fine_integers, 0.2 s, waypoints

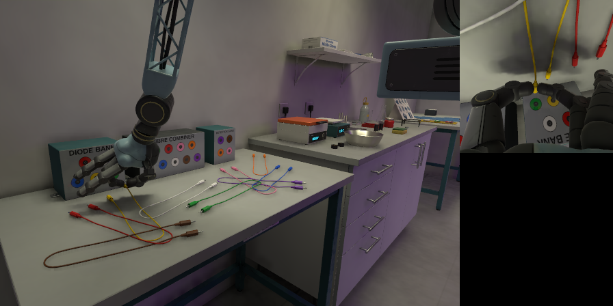R 789 319 44, 52 8 -85, 20 96 21, 4, tips 0 -16 158, 30 113 166, 0 11 161, -30 116 164. Camera 67 702 330, 62 -74 -24, -76 -65 2
78867,31872,4404,3419,25823,2028,446,0,-1644,15832,3034,11316,16630,0,1132,16058,-3034,11554,16441

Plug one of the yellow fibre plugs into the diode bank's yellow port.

78592,33204,5420,3661,25627,4767,0,0,-644,15232,3034,10816,16930,0,-468,15058,-3034,10754,16941
